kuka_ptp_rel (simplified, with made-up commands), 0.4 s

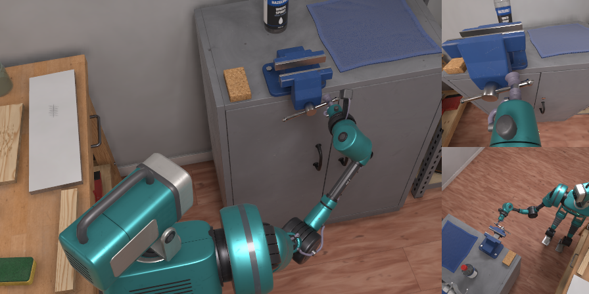R joints 49 22 50 93 -122 68 -55, 508 -489 973, 99 1 -17, 3 -99 12, 40. Torso joints 377. Camera -401 -102 2069, 59 -6 -80, -18 -98 -6

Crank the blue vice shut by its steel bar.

PTP_REL {A1 -6.01, A2 -10.57, A3 -0.85, A4 2.44, A5 0.93, A6 -6.95, A7 -7.65}
